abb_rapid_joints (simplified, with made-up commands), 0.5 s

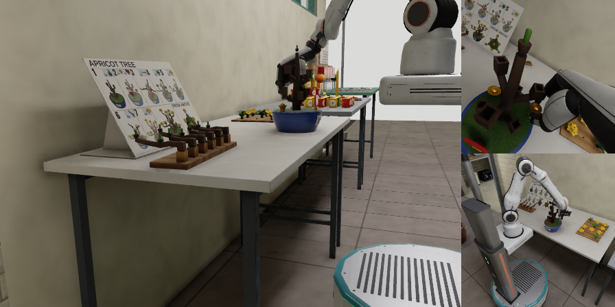R joints 35 19 126 65 35 -110, 534 -169 875, -1 17 -99, 100 8 1, 13, tips 22 42 176, 22 90 178, 9 64 89, -15 61 79, -31 59 72. Torso joints 529. Base. Camera 128 1374 945, 39 -90 -19, -92 -39 -2
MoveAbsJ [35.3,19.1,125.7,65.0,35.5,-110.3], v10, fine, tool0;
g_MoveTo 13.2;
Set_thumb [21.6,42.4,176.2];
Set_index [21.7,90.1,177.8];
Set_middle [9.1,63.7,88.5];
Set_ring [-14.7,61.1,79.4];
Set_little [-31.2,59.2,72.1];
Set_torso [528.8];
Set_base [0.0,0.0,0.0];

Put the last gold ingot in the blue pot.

MoveAbsJ [35.0,18.0,127.0,63.9,35.9,-109.3], v30, fine, tool0;
g_MoveTo 0.0;
Set_thumb [22.4,52.3,173.9];
Set_index [22.8,81.2,175.7];
Set_middle [9.0,63.7,88.5];
Set_ring [-15.0,61.6,79.0];
Set_little [-30.2,58.5,72.8];
